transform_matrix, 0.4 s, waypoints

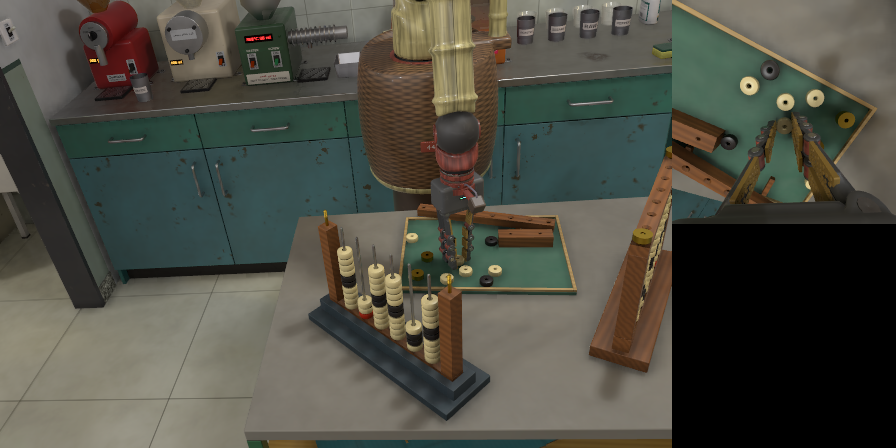R 546 23 32, -1 0 -100, 38 -92 0, 24. Base. Camera 1549 -78 781, -83 -12 -54, -6 99 -12
matrix: 0.925 0.381 -0.005 0.546 0.381 -0.925 -0.004 0.023 -0.006 0.001 -1.000 0.032; gripper: 0.024
base: 0.000 0.000 0.000

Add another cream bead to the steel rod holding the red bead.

matrix: 0.865 0.502 -0.005 0.604 0.502 -0.865 0.003 -0.036 -0.003 -0.005 -1.000 0.152; gripper: 0.019
